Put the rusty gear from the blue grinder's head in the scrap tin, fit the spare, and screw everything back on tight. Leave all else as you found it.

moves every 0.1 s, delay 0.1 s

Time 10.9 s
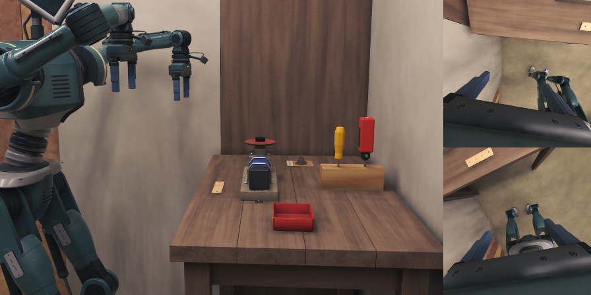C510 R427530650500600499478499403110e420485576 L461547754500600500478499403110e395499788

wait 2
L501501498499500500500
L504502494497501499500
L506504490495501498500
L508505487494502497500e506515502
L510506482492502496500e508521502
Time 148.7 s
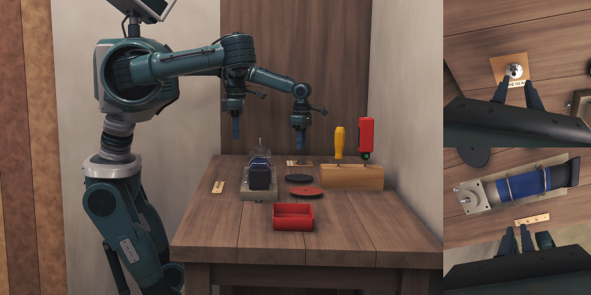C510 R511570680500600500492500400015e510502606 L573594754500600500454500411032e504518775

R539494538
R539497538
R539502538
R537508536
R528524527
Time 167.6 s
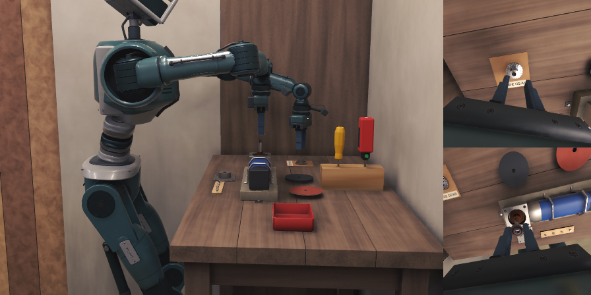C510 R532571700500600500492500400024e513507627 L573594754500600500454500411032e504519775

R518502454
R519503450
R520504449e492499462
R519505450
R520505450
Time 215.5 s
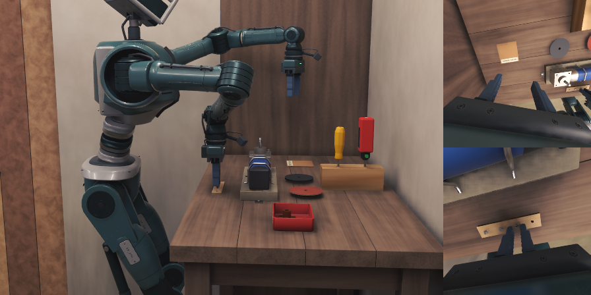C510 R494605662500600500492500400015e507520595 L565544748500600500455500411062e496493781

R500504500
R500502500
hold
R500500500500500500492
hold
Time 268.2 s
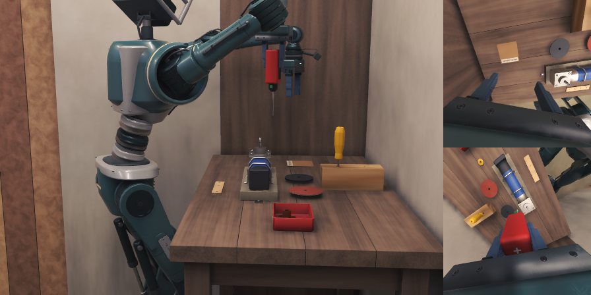C510 R543515689500600500408500540042e530477617 L565544749500600500455500411078e491496766

R554500484500494500500e507509503
R555501484500494500500e508509507
R556500484500494499500e508507511
R555500484500494499500e508506516
R555500484500494499500e509505521
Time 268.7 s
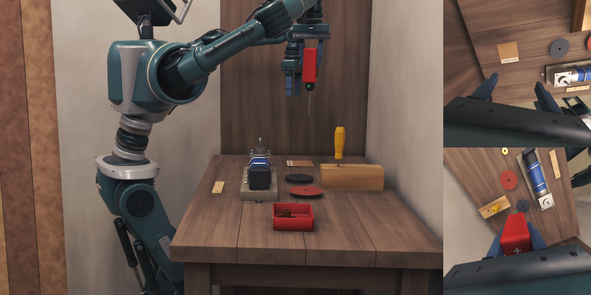C510 R571514680499600501405499530042e533481619 L565544748501600500455500411078e491496766

R554502484499495499500e509505527
R554508485499495499500
R551517486500494499500
R544529488500494498500
R535540491500494498500
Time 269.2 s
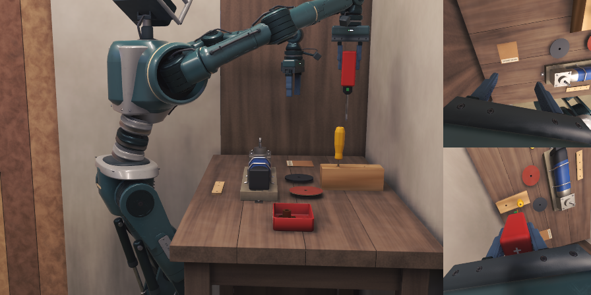C510 R599518672499600501402499520042e539486634 L565544749501600500455500411078e491496766

R525549494499494499500
R516552497499494499500
R508545499500495499500
R503534500500495500500
R501517500
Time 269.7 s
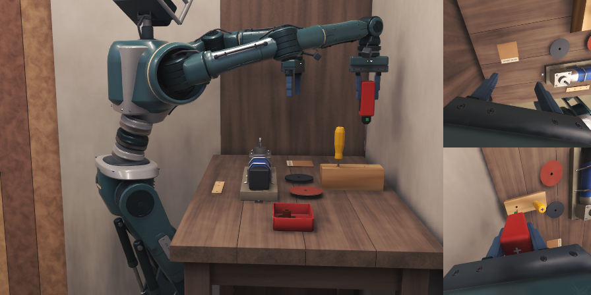C510 R611542668500600500400500510042e543498637 L565544749500600500455500411078e491496766

R500505501
hold
hold
hold
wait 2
R499498500
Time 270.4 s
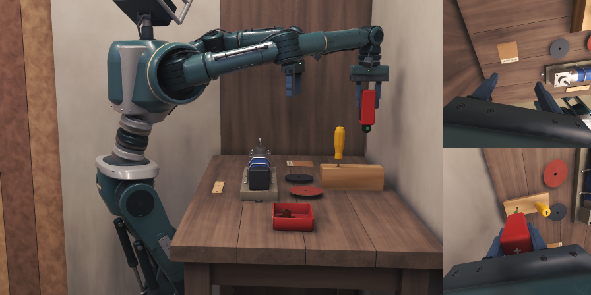C510 R611546668500600500400500507042e544500637 L565544748500600500455500411078e491496766

hold
hold
hold
R500507500
R500514500
R500515499
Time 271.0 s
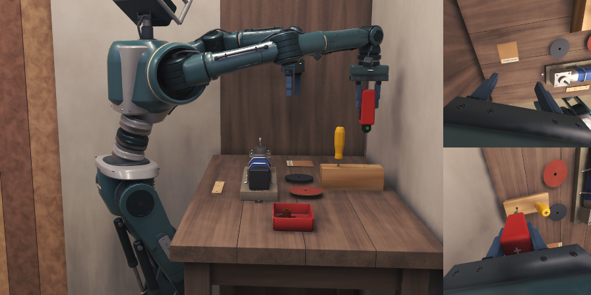C510 R611547669500600500400500507042e544500636 L565544748500600500455500411078e491496766

R500511499
R499509500
R499508500
R500504500
hold
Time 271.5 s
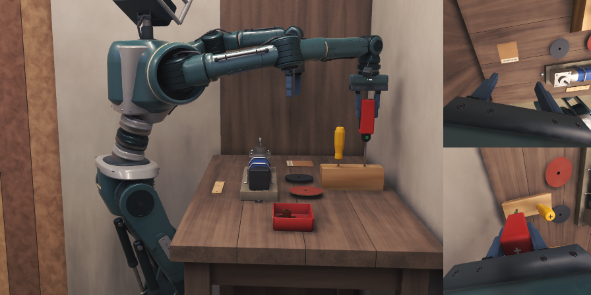C510 R611554668500600500400500507042e544503634 L565544748500600500455500411078e491496766

hold
hold
R499509501
R500519501
R500527500
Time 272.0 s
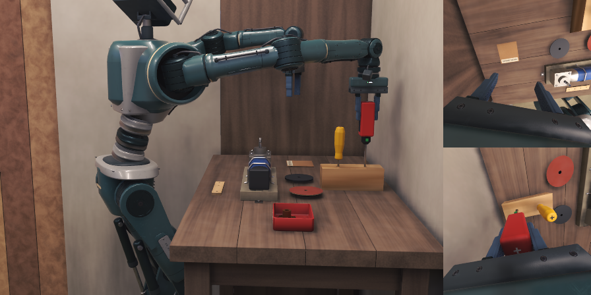C510 R611557669501600500400501507042e544504634 L565543749500600500455500411078e491496766

R500526499
R499520500
R499513500
hold
R499501500
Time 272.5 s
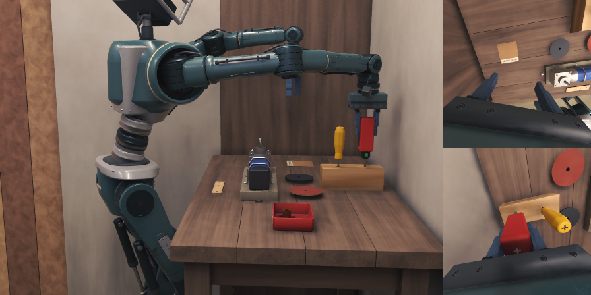C510 R611568668500600500400500507042e545509633 L565544748500600500455500411078e491496766

hold
hold
R500500500500500500520
hold
hold
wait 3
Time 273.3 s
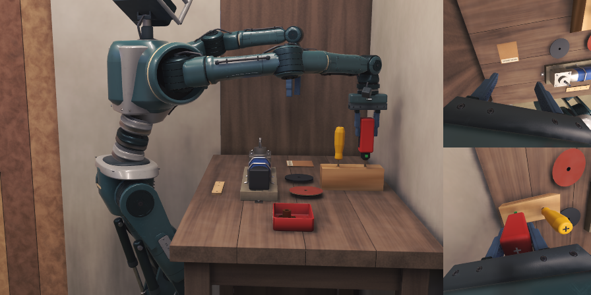C510 R611568668501600500400501507048e545509633 L565544748500600500455500411078e491496766

hold
hold
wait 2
R499487500
R499473500
R499458499500498500500
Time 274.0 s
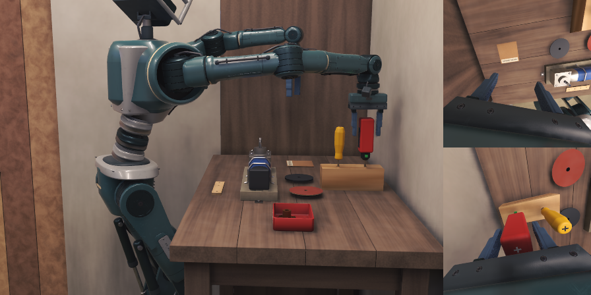C510 R611567668500600500400500507062e545508633 L565544748500600500455500411078e491496766

R495453497500496500481
R483463487500490500500e491477474
R470478475500484500500
R462491468500481501500
R460497468500480501500
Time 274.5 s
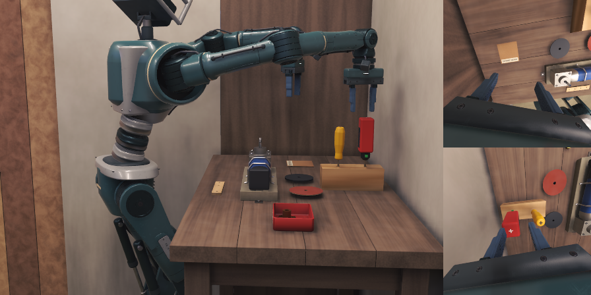C510 R605548663501600500400501494043e541498622 L565544749500600500455500411078e491496766

R459502468500480500500
R459504468500480500500
R459507467500480500500
R459509468500480501500
R460512468499480501500
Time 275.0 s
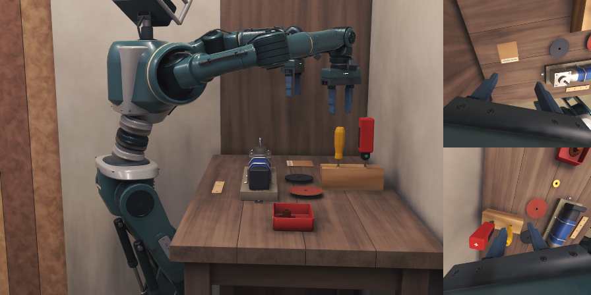C510 R584548647501600500409501459043e529502595 L565543748500600500455500411078e491496766

R461515469499480501500
R462520470500480500500
R464523471500480500500
R466528473500480501500
R469532475499480501500
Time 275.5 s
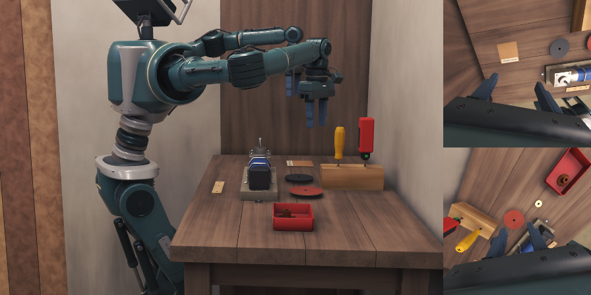C510 R564557631501600501429501429043e512513577 L565544748500600500455500411078e491496766

R473537478499480500500
R476541481500481500500
R481544485500481500500e474515491
R485547488500480500500e482511495
R490548492500480500500e489506497
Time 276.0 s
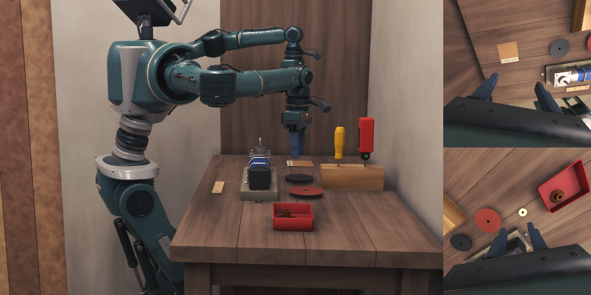C510 R550577620501600500459501409043e495522568 L564543748500600500455500411078e491496766

R493548495499481500500
R497540497499483500500
R499530499500487500500
R500516500500493500500
R499506500500497500500
